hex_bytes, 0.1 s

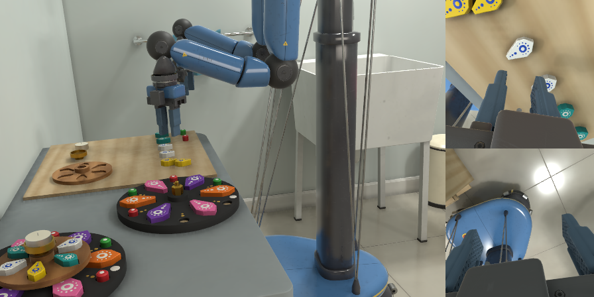R -152 328 1831, 0 100 0, 14 0 99, 94. L -163 333 1260, 0 100 -1, -84 1 54, 30. Base. Camera 1207, -2 30 95, 100 6 0

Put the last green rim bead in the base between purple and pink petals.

8008008008008008000006E589C7F57EE8017E5AD0800800800
